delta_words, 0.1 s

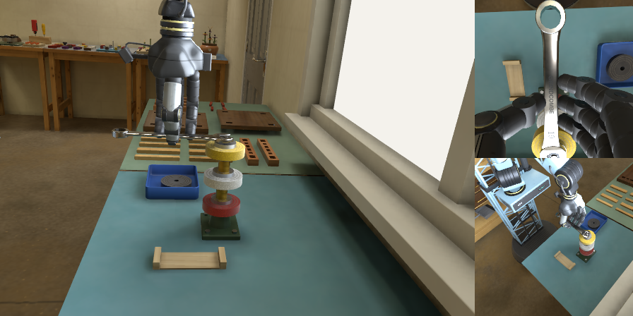R -107 223 745, 0 100 0, -3 0 100, 14, tips 0 -23 175, 30 13 177, 0 15 177, -30 16 177. Camera 441, 3 34 94, 100 -8 0

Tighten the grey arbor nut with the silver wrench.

R up 1 away 8 tipaway 1 cw 3 close 14t500522491i500493497m500491497r500489496
